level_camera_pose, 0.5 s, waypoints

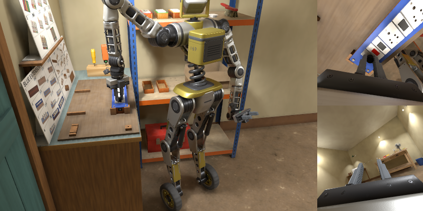R 543 723 1233, 30 -49 -82, -87 22 -45, 40. L -215 586 1189, 0 100 0, 78 0 62, 19. Base. Camera 1504, 0 47 88, 100 1 0
R636681558530451418413522455040 L446647547500600500578500562019 B500500500

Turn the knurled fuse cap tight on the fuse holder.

L446646547500600500575500566032
